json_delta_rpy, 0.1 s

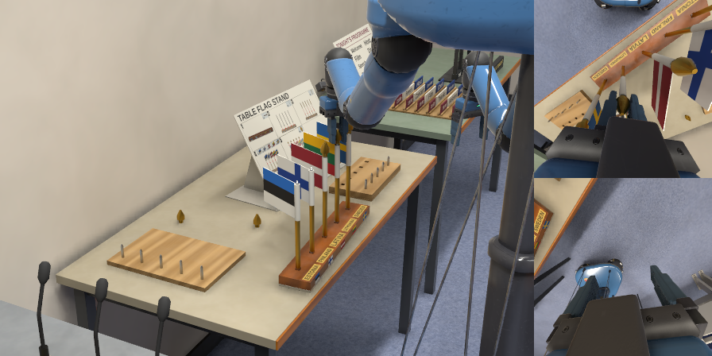R 519 -373 1033, 0 0 -100, 0 -100 0, 94. L 637 8 1060, -4 0 -100, 14 99 -1, 23. Base. Camera -1165 1134 1865, 82 -41 -40, -45 -89 -1

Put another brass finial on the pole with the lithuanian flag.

{"left": {"position": {"x": -0.4, "y": 0.3, "z": 0.0}, "rotation": {"roll": -0.1, "pitch": 0.1, "yaw": -0.2}, "grip": 0.49}}
